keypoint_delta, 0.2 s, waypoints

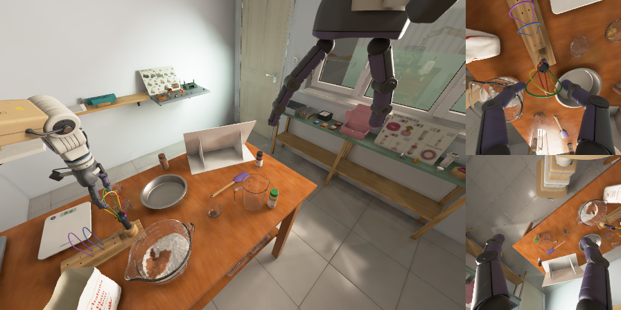R 135 110 229, 0 100 0, -100 0 3, 126, tips 0 -74 146, 0 74 147. L -427 470 371, 1 100 1, -37 0 93, 59, tips 0 39 146, 0 -38 146. Base. Head 1 38. Camera 724, 0 62 79, 100 0 0

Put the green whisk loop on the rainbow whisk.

R500500500500500500500500500i500500500 L500500500506500487495500514t500497500i500504500 B500500500
